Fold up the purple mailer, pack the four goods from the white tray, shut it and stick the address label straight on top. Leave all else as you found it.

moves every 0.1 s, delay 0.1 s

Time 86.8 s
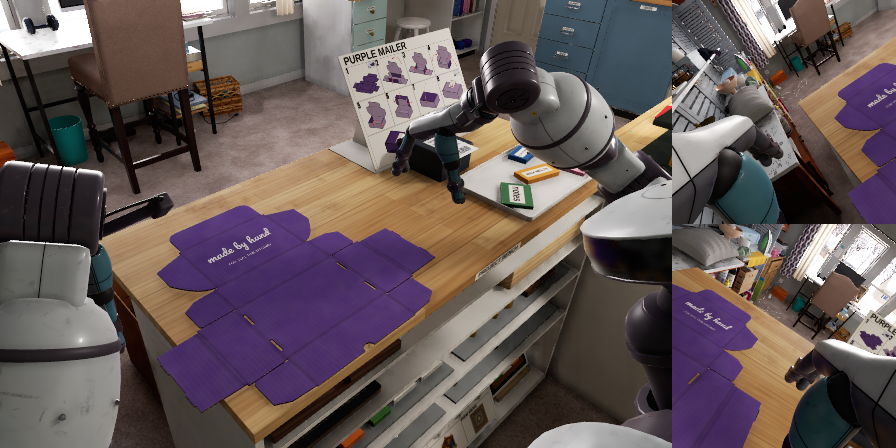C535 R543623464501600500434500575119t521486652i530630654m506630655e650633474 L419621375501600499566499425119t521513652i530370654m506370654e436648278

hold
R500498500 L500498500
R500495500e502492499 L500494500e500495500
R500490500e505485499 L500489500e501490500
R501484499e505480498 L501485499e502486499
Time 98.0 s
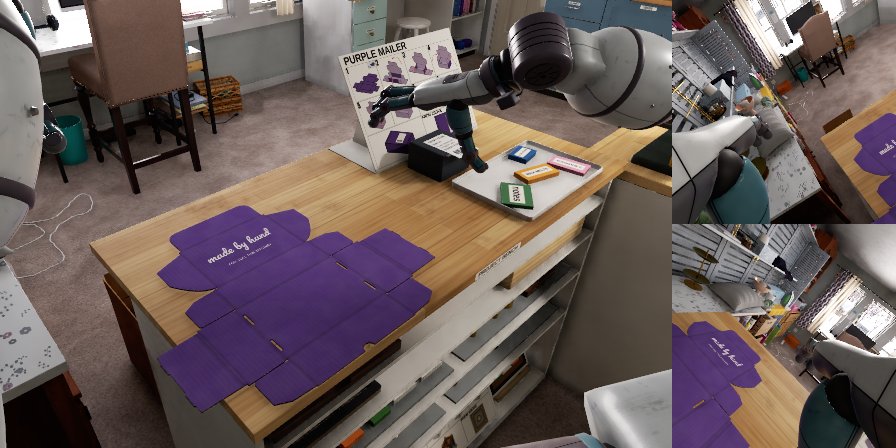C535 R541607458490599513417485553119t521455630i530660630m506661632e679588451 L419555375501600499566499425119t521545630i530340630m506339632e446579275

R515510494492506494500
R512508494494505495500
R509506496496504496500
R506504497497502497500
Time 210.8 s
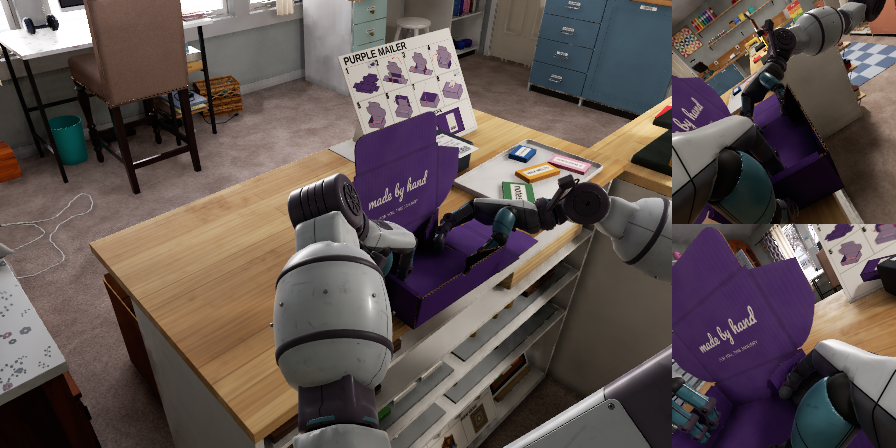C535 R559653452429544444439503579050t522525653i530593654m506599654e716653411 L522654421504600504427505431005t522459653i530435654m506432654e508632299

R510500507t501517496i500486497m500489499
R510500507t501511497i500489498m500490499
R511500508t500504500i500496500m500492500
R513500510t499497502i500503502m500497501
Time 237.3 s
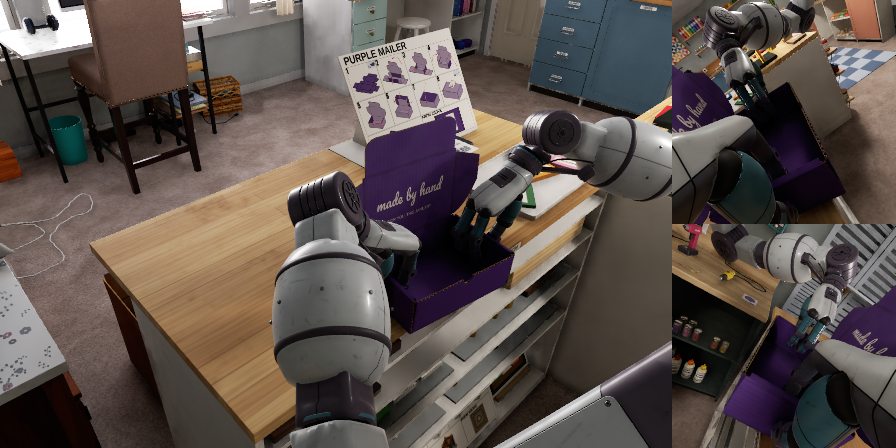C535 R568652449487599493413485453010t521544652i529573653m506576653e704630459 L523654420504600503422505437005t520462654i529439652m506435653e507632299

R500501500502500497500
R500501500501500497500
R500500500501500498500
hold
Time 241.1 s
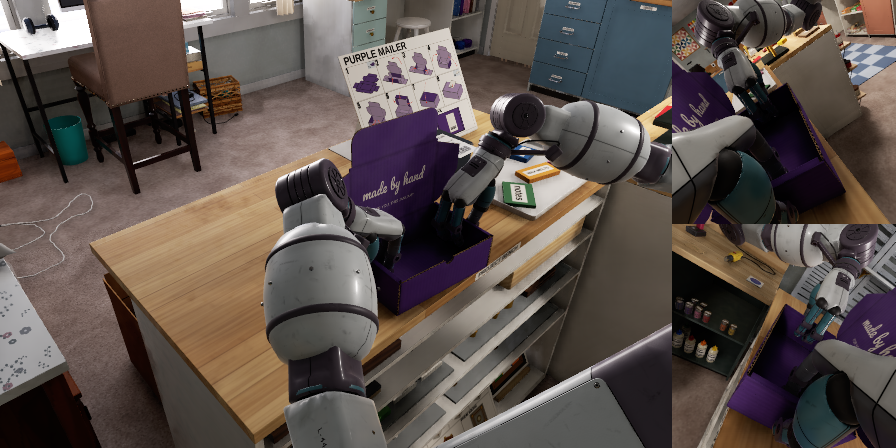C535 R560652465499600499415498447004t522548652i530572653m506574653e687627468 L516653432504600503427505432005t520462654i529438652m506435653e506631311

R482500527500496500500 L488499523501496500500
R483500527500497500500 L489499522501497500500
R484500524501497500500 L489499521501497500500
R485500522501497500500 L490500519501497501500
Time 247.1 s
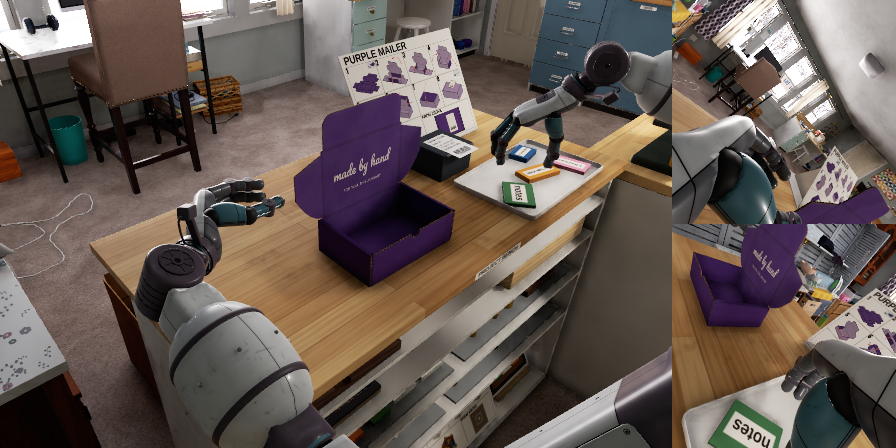C535 R608639516498600500402498519085t521506653i530611655m506611655e734603465 L468619443578505563563491423040t521472653i530412654m506412654e519643309

L500500500
hold
hold
hold
R499518493500501500500i500499500
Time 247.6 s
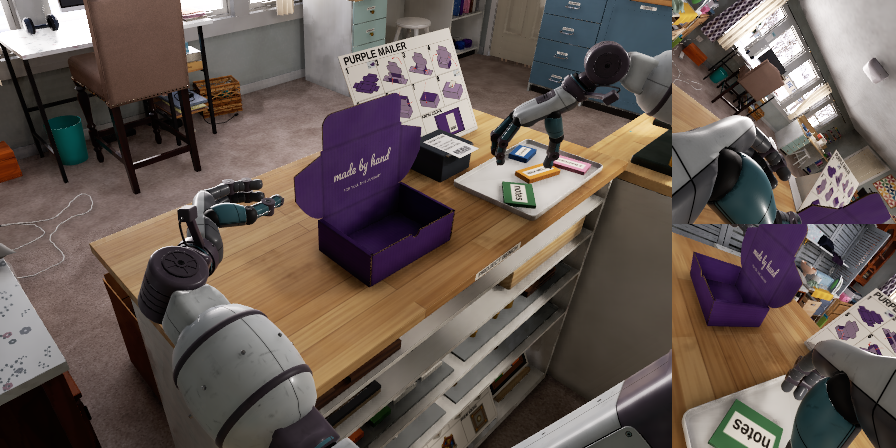C535 R607639516498600500402498519085t521506653i530611655m506611655e734603465 L468619443577505563563491423040t521472653i530412654m506412654e519643309

R498536486
R499544487m500499500
R500536494
R500526498
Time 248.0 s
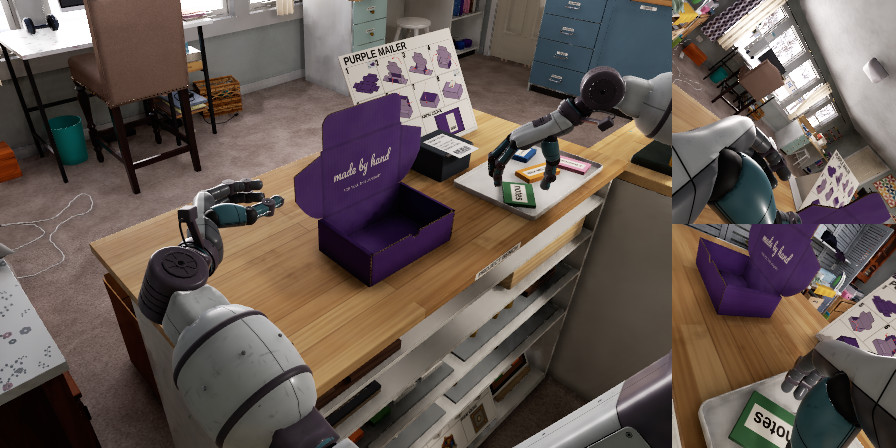C535 R607654512498600500402498520084t521505653i530610655m506610655e735608460 L468619443577505563563491423040t521472653i530412654m506412654e519643309

R500515499
R500506500
hold
Rt501501500
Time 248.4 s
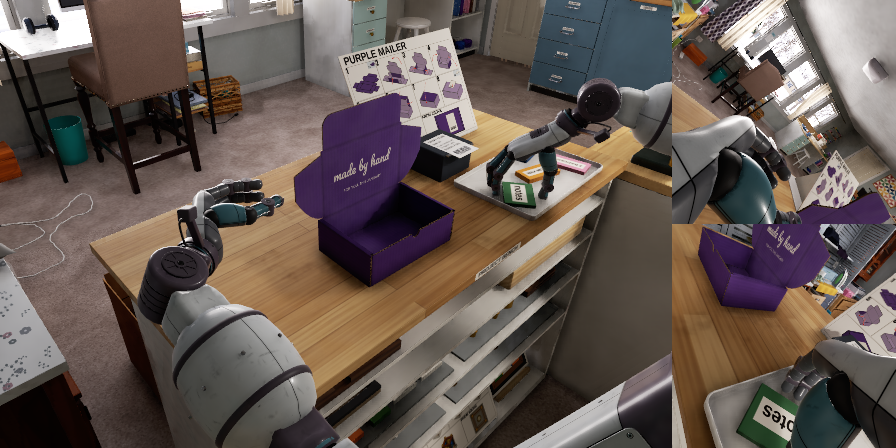C535 R607657512499600500402499520085t521505653i530610655m506610654e734610459 L468619443577505563563491423040t521472653i530412654m506412654e519643309

hold
Rm500501500
R501503500t501502500
R501501500t501503500i500498500m499498500
R500501500t501505500i500495500m500495500
Rt500506500i500495500
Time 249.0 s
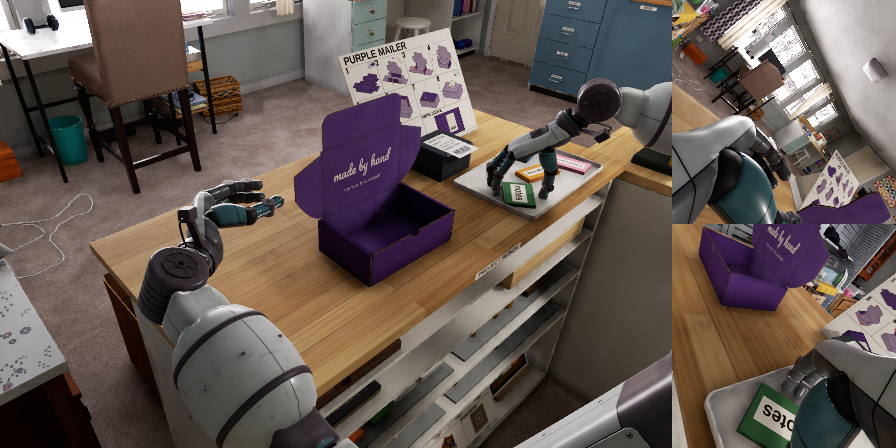C535 R607657512499600500402499520083t521506653i530609655m506610654e735609459 L468619443577505563563491423040t521472653i530412654m506412654e519643309

Rt500506500i500495500m500495500
Rt500506500i500495500m500495500
Rt500506500i500495500m500495500
Rt500506500i500495500m500495500
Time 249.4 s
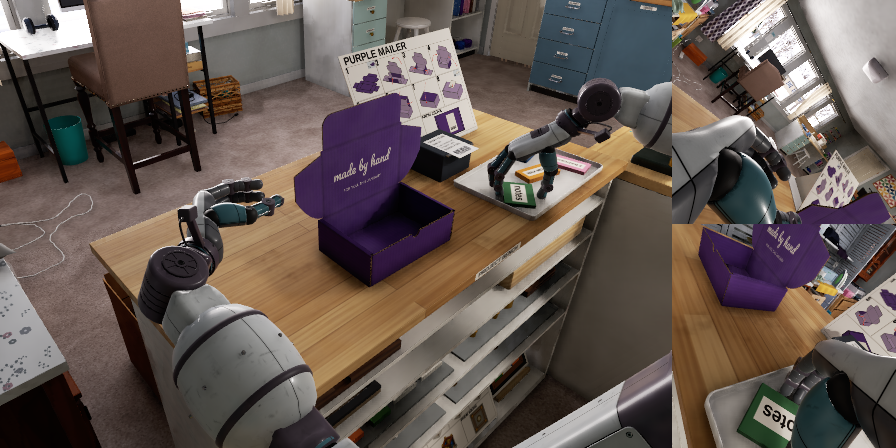C535 R607657512499600500402499520072t521510653i530602655m506603654e734609459 L468619443577505563563492423040t521472653i530412654m506412654e519643309

Rt500506500i500495500m500495500
Ri500499500m500495500
Rt500503500i500499500m499500500
Rt501507500i500496500m500499500
Rt501512500i500493500m500498500
R500500500t501514499i500493499m500497499
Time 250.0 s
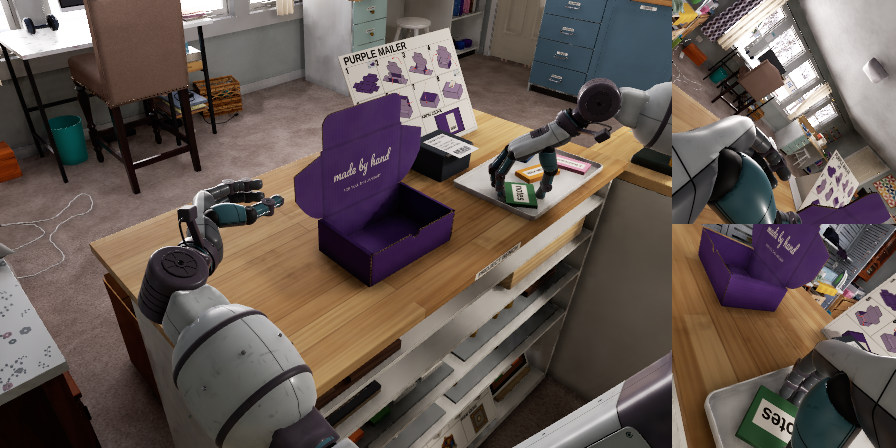C535 R607657512499600500402499520065t521512653i530598655m506599655e735609459 L468619443577505563563491423040t521472653i530412654m506412654e519643309

R500495500t501515499i500492499m500495499
R500487501
R500472501t500511499
R500464500t500507500i500494500m500495500e502489507
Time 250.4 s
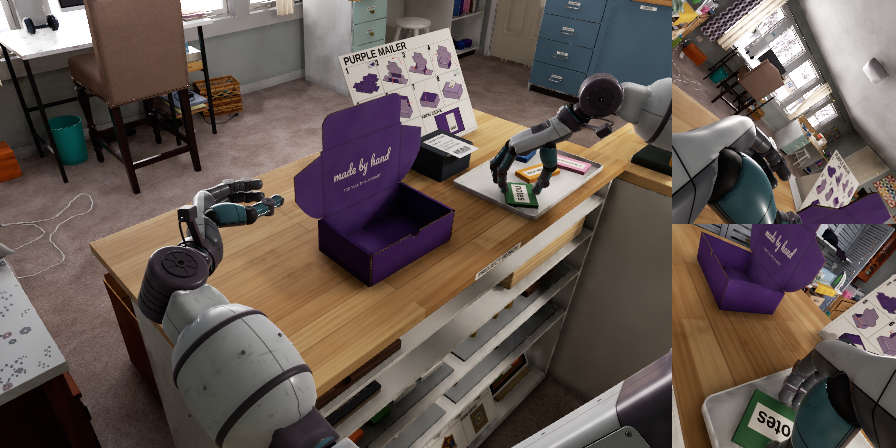C535 R607651512498600500402498520046t522525652i530591654m506594654e735607461 L468619443577505563563491423040t521472653i530412654m506412654e519643309

R500474500t500506500i500494500m500495500
R500491499t500497501i500501501m500500501
Rt500498501i500500501m500499501
Rt500501500i500497500m500496500
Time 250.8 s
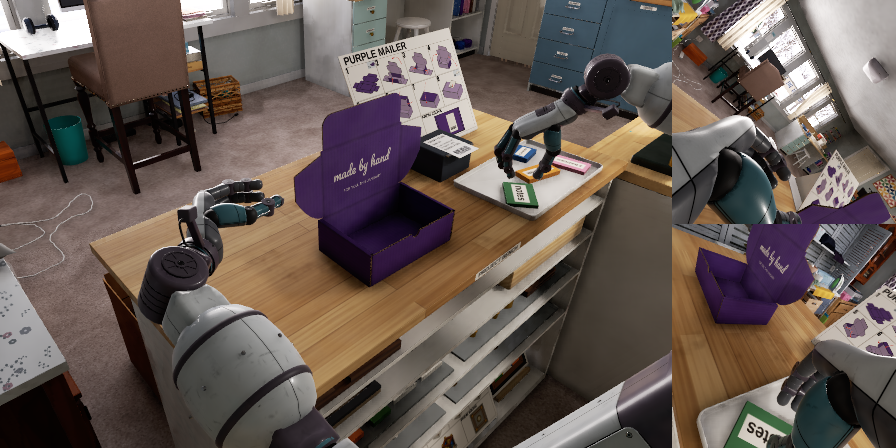C535 R607644512498600500402498520042t522527653i530588655m506591654e735605462 L468619443577505563563491423040t521472653i530412654m506412654e519643309

Rt500504500i500494500m500495500
Rt500504500i500494500m500495500
Rt500504500i500495500m500495500
Ri500494500m500495500
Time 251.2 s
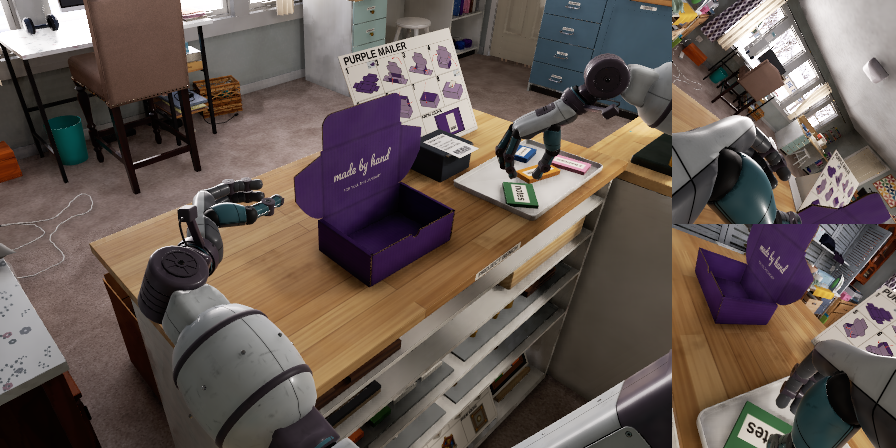C535 R607644512498600500402498520032t522531653i530581655m506585654e735605462 L468619443577505563563491423040t521472653i530412654m506412654e519643309

R500500500t500503500i500494500m500495500
Rt499503500i500494500m500495500
Rt499504500i500494500m500495500
Rt500504500i500494500m500495500
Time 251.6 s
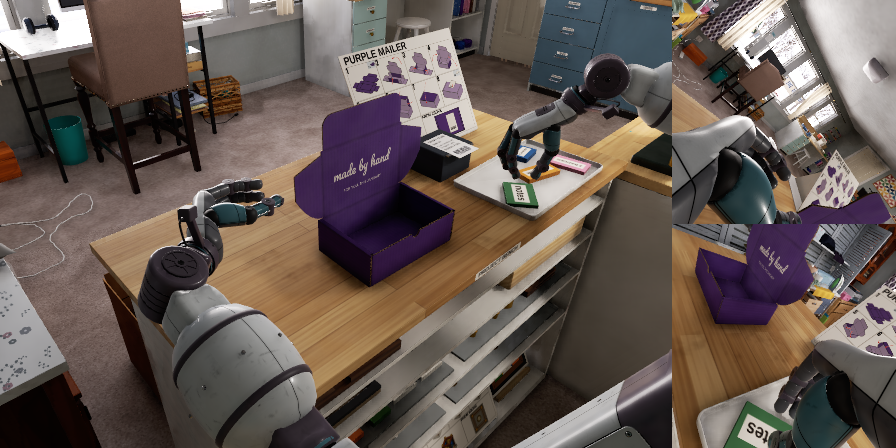C535 R607644512498600500402498520021t521535653i530574655m506578655e735605462 L468619443577505563563491423040t521472653i530412654m506412654e519643309

Rt500504500i500494500m500495500
Rt500504500i500494500m500495500
Rt500504500i500494499m500495500
Rt500504500m500495500
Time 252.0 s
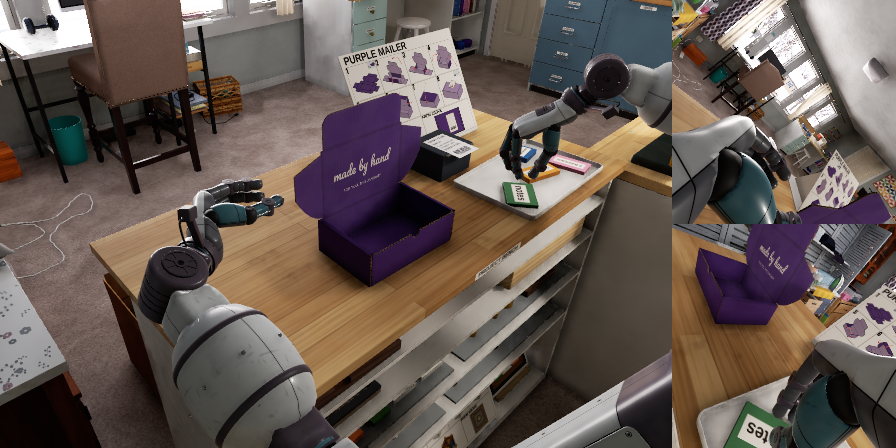C535 R607644512498600500402498520009t521540653i530566655m506572655e735605462 L468619443577505563563491423040t521472653i530412654m506412654e519643309

Rt500504500i500498500m500495500
Rt500504500m500495500
Rt500501500i500510501m500505500
Rt500496500i500511500m500510500
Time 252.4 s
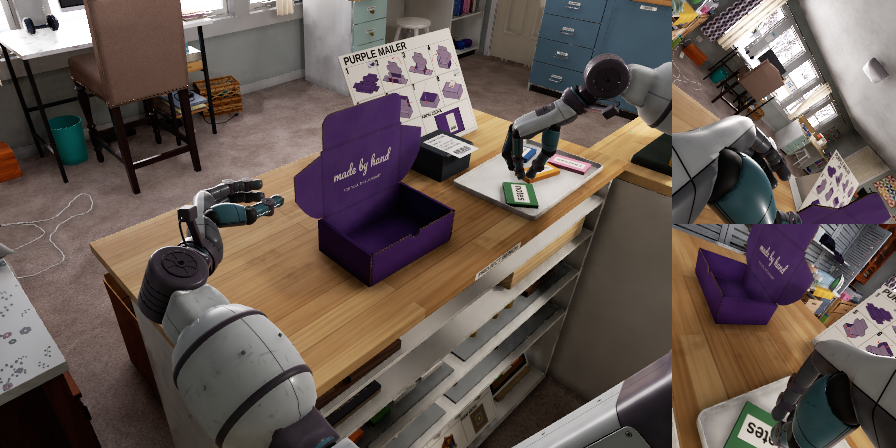C535 R607644512498600500402498520003t522544653i530566655m506568655e735605462 L468619443577505563563491423040t521472653i530412654m506412654e519643309

Rt500492500i500510499m500512500
Rt500489500i500513499m500512500
Rt500489500i500513500m500511500
Rt500489500i500514500m500511500
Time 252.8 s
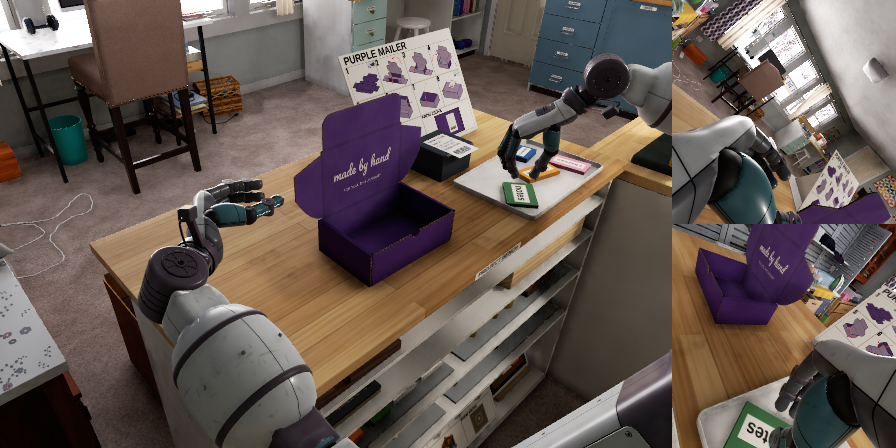C535 R607644512498600500402498520030t522533653i530583654m506584655e735605462 L468619443577505563563491423040t521472653i530412654m506412654e519643309

Rt500489500i500512500m500511500
Rt500488500i500511500m500511500
Rt500488500i500510500m500511500
Rt500489500i500510500m500511500
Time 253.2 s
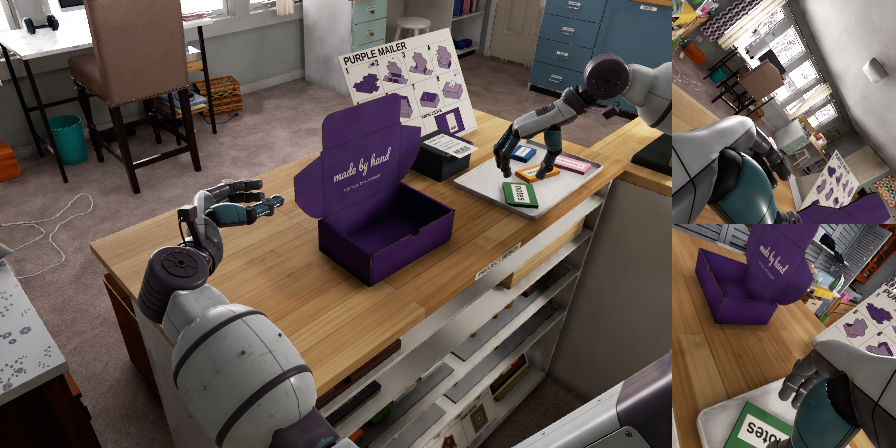C535 R607644512498600500402498520056t521520653i530596654m506596655e735605462 L468619443577505563563491423040t521472653i530412654m506412654e519643309

Rt500489500i500510500m500510500
Rt500493500
hold
hold
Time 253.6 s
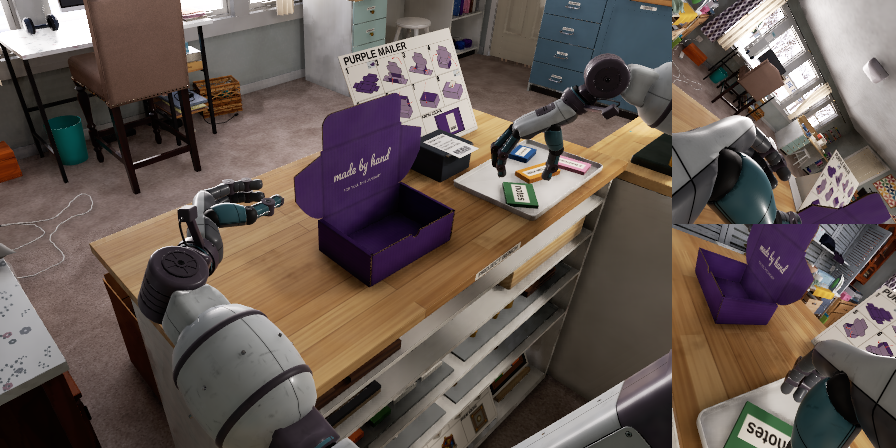C535 R607644512498600500402498520079t521508653i530607654m506608655e735605462 L468619443577505563563491423040t521472653i530412654m506412654e519643309

R500506500500499500500
R502522500500497501500
R503534499500496501500
R503531500
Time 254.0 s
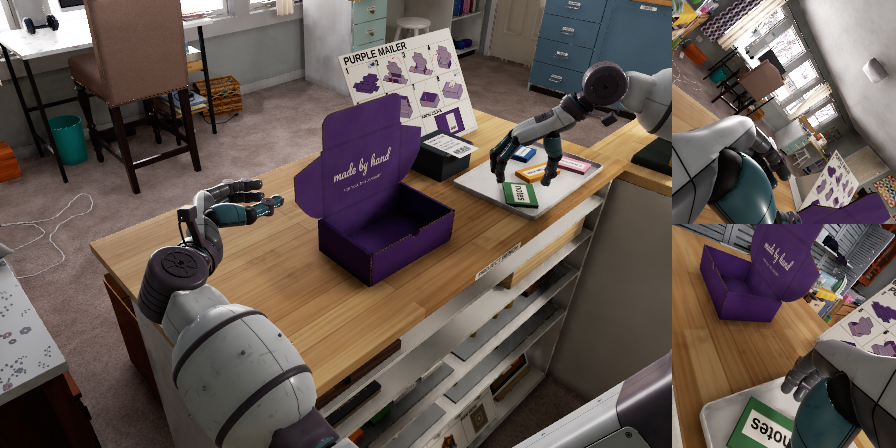C535 R607650512498600500401498517079t521508653i530608654m506608655e735606461 L468619443577505563563491423040t521472653i530412654m506412654e519643309

R501519500
R500508500
hold
hold
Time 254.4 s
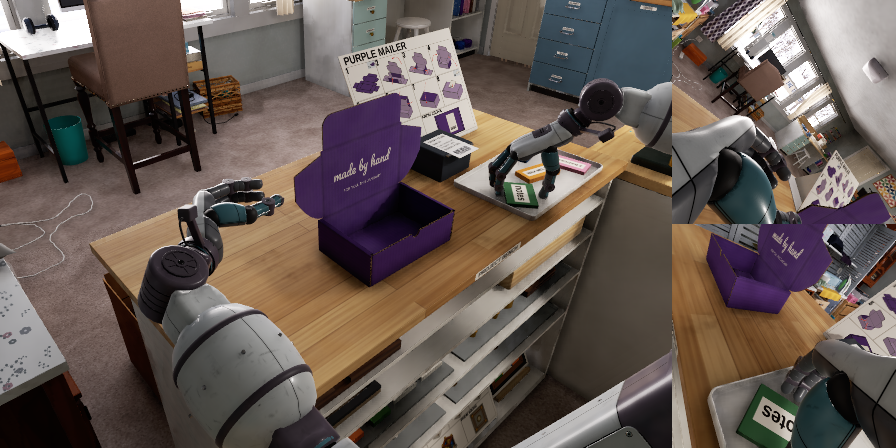C535 R608657512498600500401498516080t521508653i530608654m506608655e735609459 L468619443577505563563491423040t521472653i530412654m506412654e519643309

hold
Rt500504500i500497500m500497500
Rt500503500i500499500m500499500
Rt501506500i500497500m500499499
Rt501508500i500496500m500499499
Rt501508500m500498500
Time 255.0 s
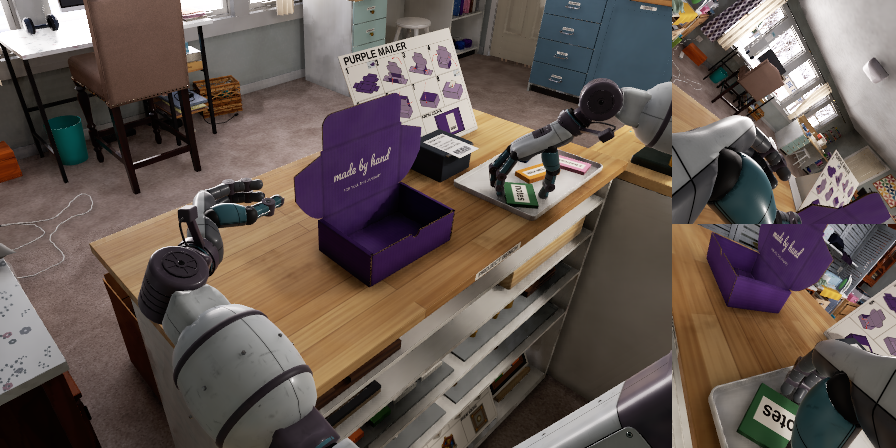C535 R608657512498600500401498516074t521511653i530604654m506606654e735609459 L468619443577505563563491423040t521472653i530412654m506412654e519643309

Rt500507500i500496500m500498500
R499502500t500500501i500501500
Ri500501500m500498500
R500503500t500502500i500500501
R500504500t500504499i500499500m500495500
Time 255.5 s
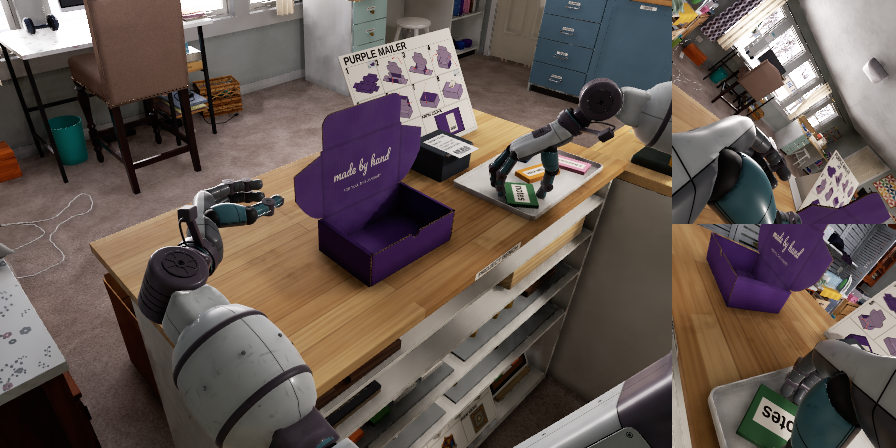C535 R608656512498600500401498516070t521513654i530603654m506603654e735609459 L468619443577505563563491423040t521472653i530412654m506412654e519643309

Rt500504500i500499500
Rt500505500i500501499m500495500
Rt500503500i500499500m500501500
Rt500507500i500496500m500499500
hold
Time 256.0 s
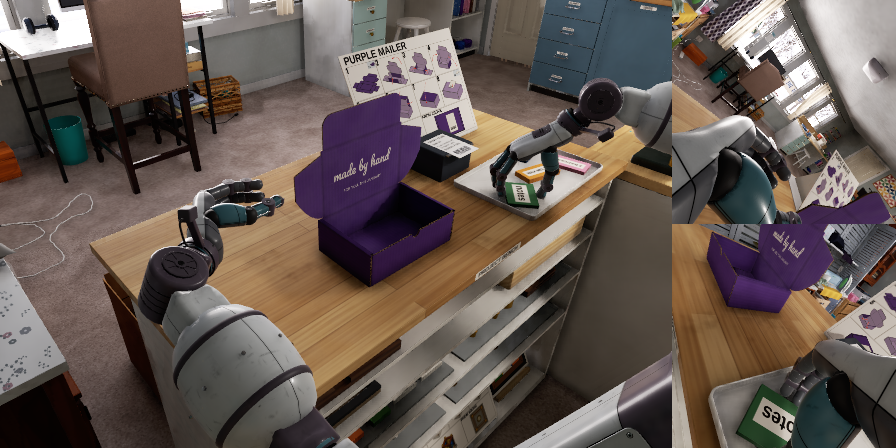C535 R608657512499600500401499516066t521514653i530601654m506601654e735609459 L468619443577505563563491423040t521472653i530412654m506412654e519643309

hold
Ri500497500m500498500
Rt501507500
hold
Rt501508500
R500500500
R500498500
R499494501
R499490501
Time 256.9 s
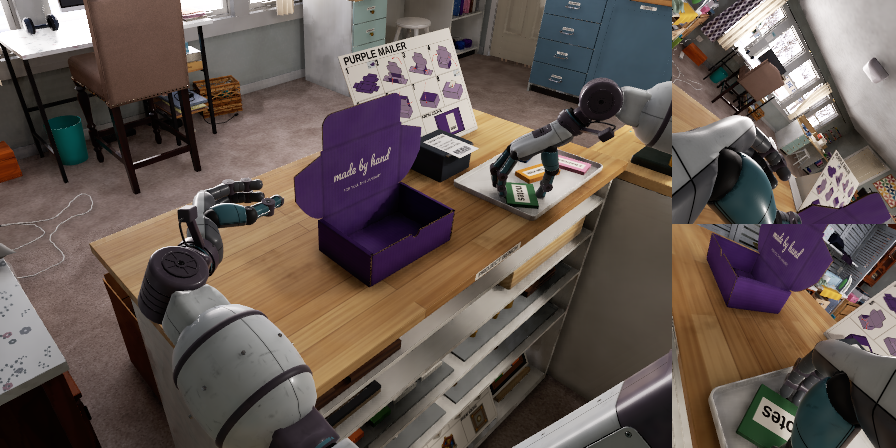C535 R608656512498600500401498516062t522518653i530599655m506600654e735609459 L468619443577505563563491423040t521472653i530412654m506412654e519643309

R500489500t500506500i500496500m500497500
R500491499t499504500i500496500m500497500
R500495500t499498500i500499500m500500501
Rt499501500i500498500m500498500
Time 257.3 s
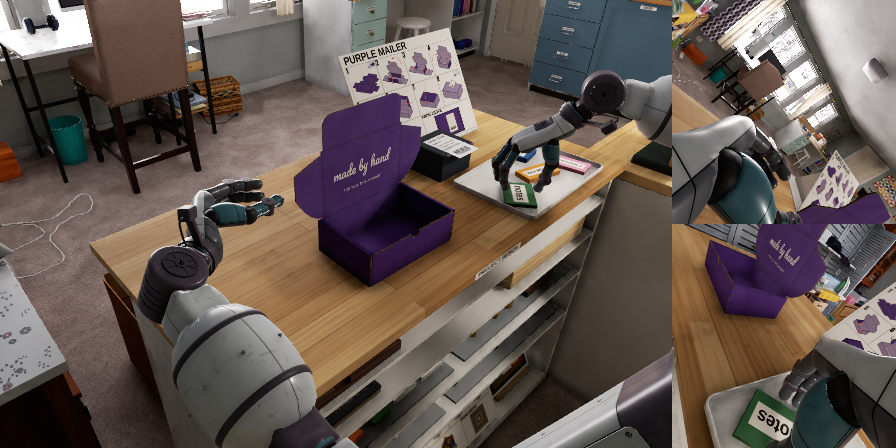C535 R608652512497600500401497516053t522523653i530595655m506597655e736607460 L468619443577505563563492423040t521472653i530412654m506412654e519643309

Rt500504500i500495500m500495500
Rt500504500
R500500500t500504500i500495500m500495500
Rt500504500i500495500m500495500
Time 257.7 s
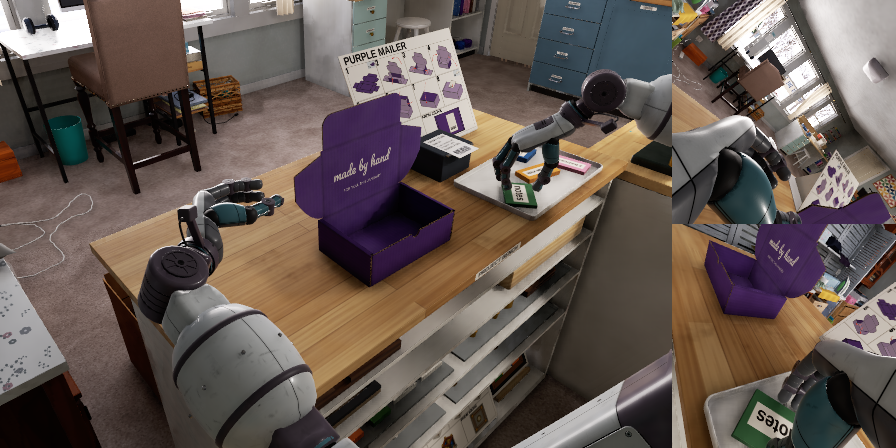C535 R608652512497600500401497516045t521526653i530590655m506592655e736607460 L468619443577505563563491423040t521472653i530412654m506412654e519643309

Rt500504500i500495500m500495500
Rt500504500i500495500m500495500
Rt500504500i500495500m500495500
Rt500505500i500495500m500495500 L500500500
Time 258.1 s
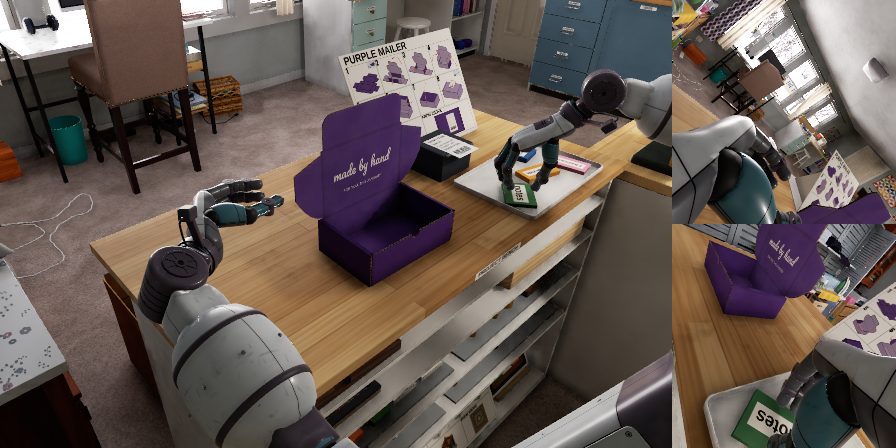C535 R608652512497600500401497516033t522531654i530583655m506585655e736607460 L468619443577505563563491423040t521472653i530412654m506412654e519643309

Rt500505500i500495500m500495500
Rt500505500i500495500m500495500
Rt500505500i500495500m500495500
Rt500505500i500495500m500495500
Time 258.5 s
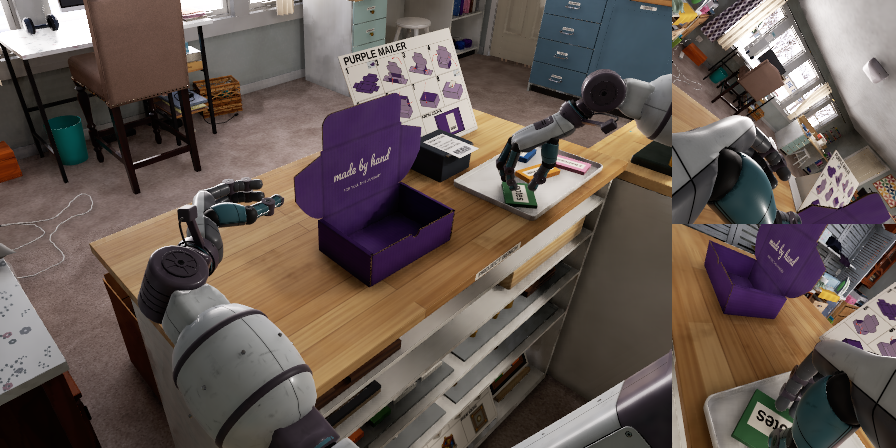C535 R608652512497600500401497516022t522536654i530578655m506580655e736607460 L468619443577505563563491423040t521472653i530412654m506412654e519643309

Rt500505500i500495500m500495500
Rt499505500i500495500m500495500
Rt499505500i500495500m500495500
Rt500505500i500494500m500495500
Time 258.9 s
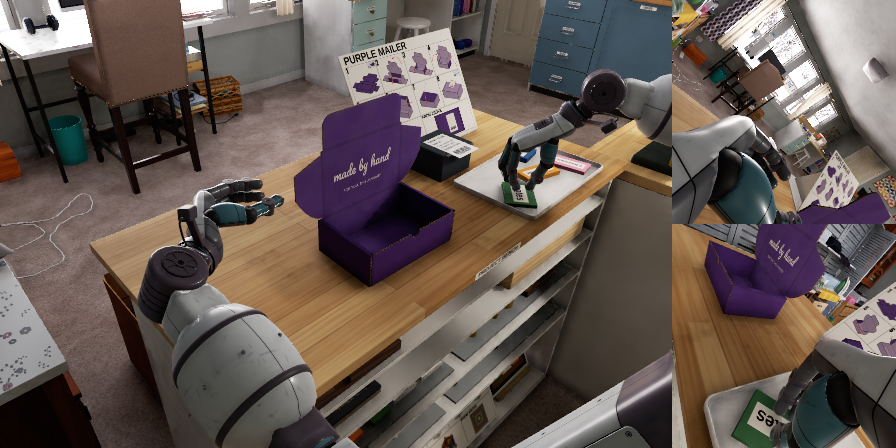C535 R608652512497600500401497516008t521543654i530571655m506572655e736607460 L468619443577505563563491423040t521472653i530412654m506412654e519643309

Rt500506500i500494500m500494500
Rt500503500i500497500m500498500
R502491503500503500500t500496500i500507500m500505500
R506476507500507500500t500491500i500512500m500509500
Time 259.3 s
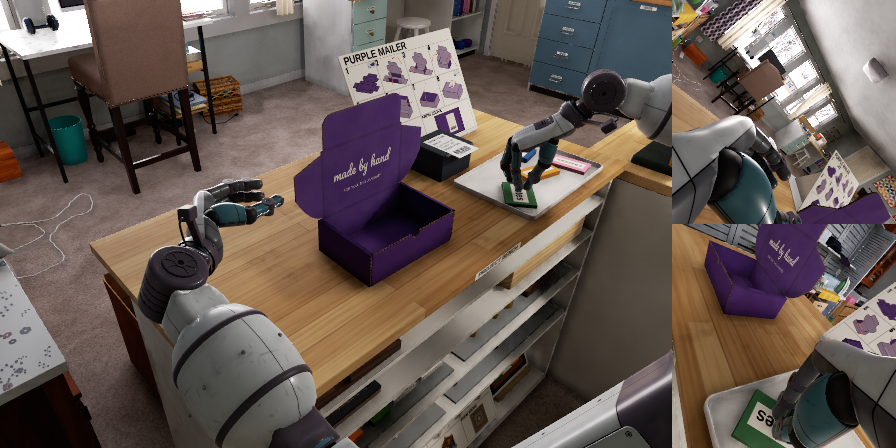C535 R608651512498600500402498517001t521547654i530568655m506570655e736607460 L468619443577505563563491423040t521472653i530412654m506412654e519643309

R511474512500512500500t500489500i500513500m500511500
R514485516500516500500t500489500i500512500m500511500
R515495518500518500500t500489500i500511500m500511500
R516497519500519500500t500488500i500511500m500511500
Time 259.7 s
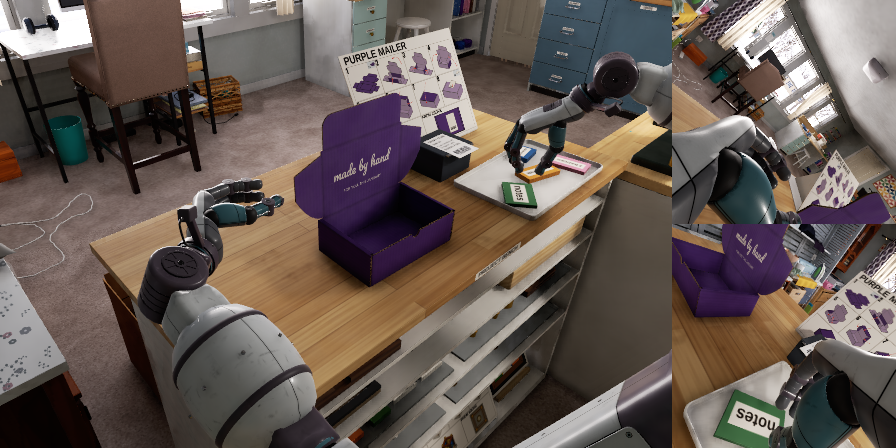C535 R613643519498600500408498538031t521533654i530584655m506584655e740602460 L468619443577505563563491423040t521472653i530412654m506412654e519643309

R516497519500519500500t500488500i500510500m500511500
R515497519500519499500t500489500i500510500m500511500
R515497519501519499500t500491500i500509500m500509500
R515498519501519499500
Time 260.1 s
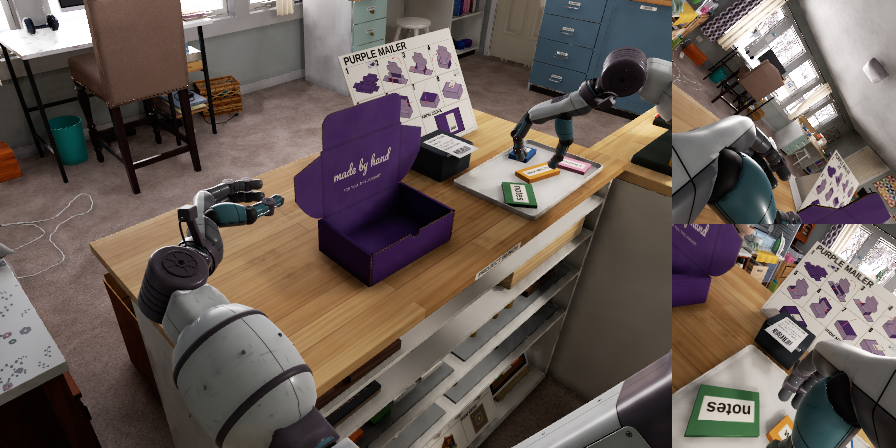C535 R620641527498600501422498563058t521519654i530597655m506598655e742603458 L468619443577505563563491423040t521472653i530412654m506412654e519643309

R516498518500519499500
R516497519500519499500
R516497519501518499500e495510497
R515497519501518499500e494511498
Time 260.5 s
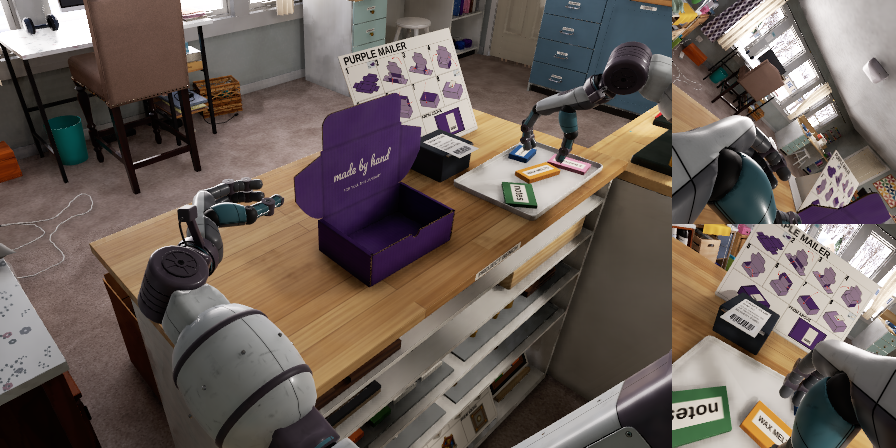C535 R627640535499600501442498582063t521517654i530600655m506600655e741606456 L468619443577505563563491423040t521472653i530412654m506412654e519643309

R511498513501514500500e495507499
R505499506
R501500501500502499500
R500501500500500499500
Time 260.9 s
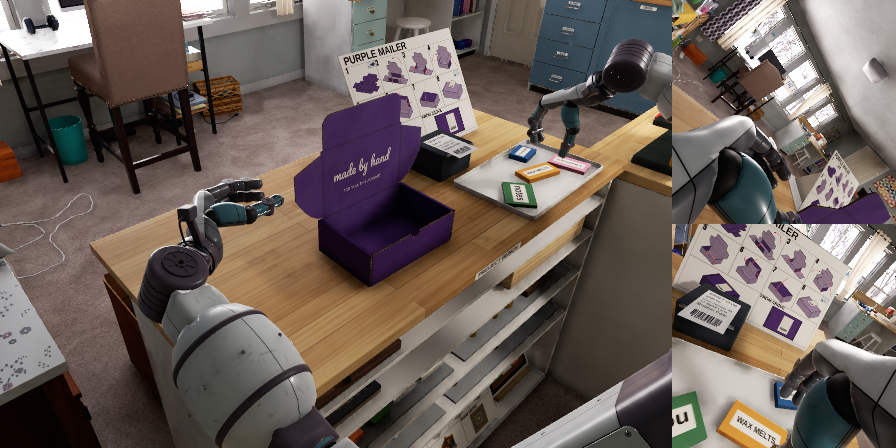C535 R630640539499600501453498588063t521517654i530600655m506600655e740607456 L468619443577505563563492423040t521472653i530412654m506412654e519643309

hold
R496510498
R490525497
R490535497500501500500
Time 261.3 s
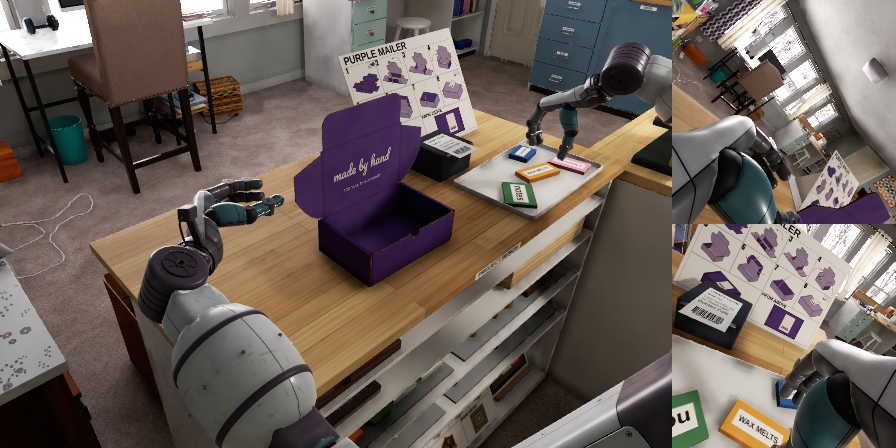C535 R629643538499600501453498588063t521517654i530600655m506600655e739608456 L468619443577505563563492423040t521472653i530412654m506412654e519643309

R494534499
R497526499
R499516499
R500508499
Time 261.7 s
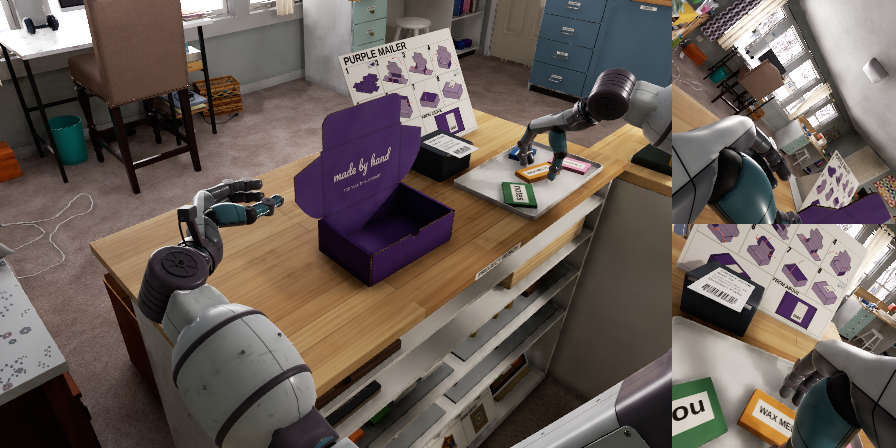C535 R626656538499600501454498589063t521517654i530600655m506600655e736615453 L468619443577505563563491423040t521472653i530412654m506412654e519643309

hold
hold
hold
hold
Rt501499500
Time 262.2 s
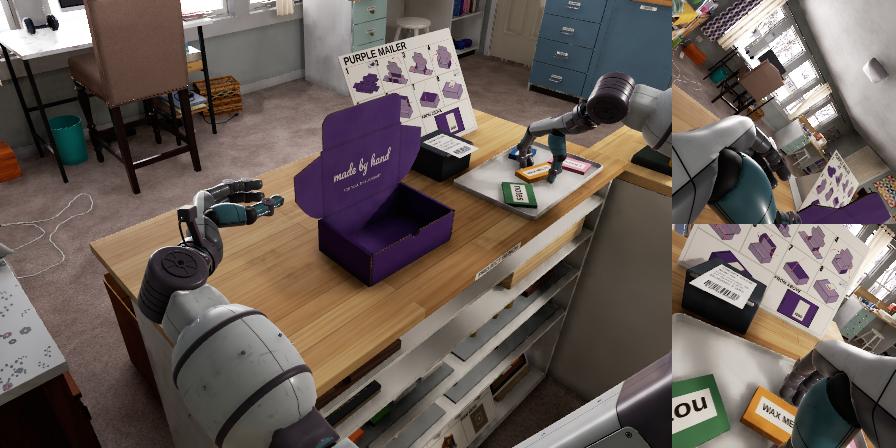C535 R626656537499600501454498589063t521517654i530600655m506600655e736616453 L468619443577505563563491423040t521472653i530412654m506412654e519643309

Rt500505500i500498500m500498500
R500500501t500507500i500495500m500495500
Rt500505500i500495500m500495500
Rt500505500i500494500m500495500
Rt500504500i500494500m500495500
Rt500504500i500494500m500495500
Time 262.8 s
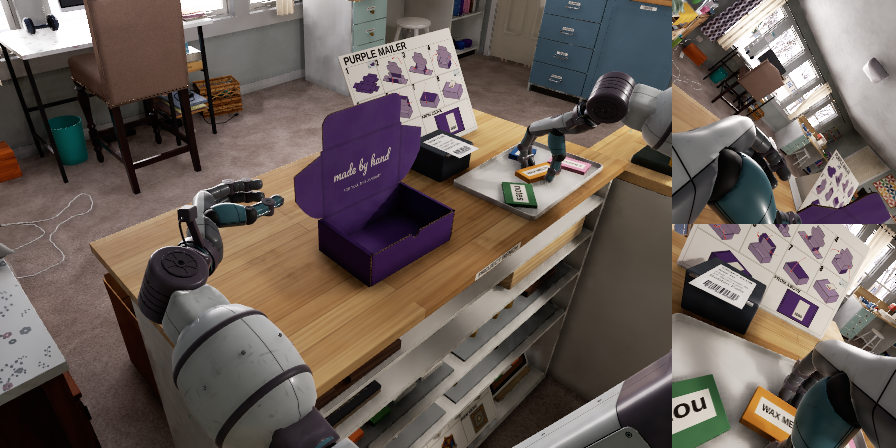C535 R626656538499600501454498589051t521522654i530593655m506594655e736616453 L468619443577505563563491423040t521472653i530412654m506412654e519643309

Rt500505500i500494500m500495500
Rt500502499i500498499m500499499
Rt501506499i500496499m500499499
Rt501511498i500494499m500498499
R500499500t501514498i500492499m500496499
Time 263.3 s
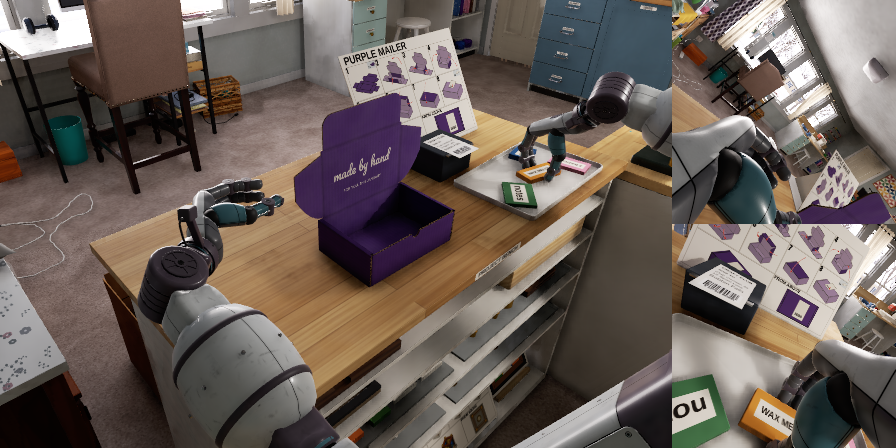C535 R626656538499600501454498589046t521523653i530590655m506591654e736616453 L468619443577505563563491423040t521472653i530412654m506412654e519643309

R500494500t501513498
R500486500i500491498m500495499
R500472500
R500463499
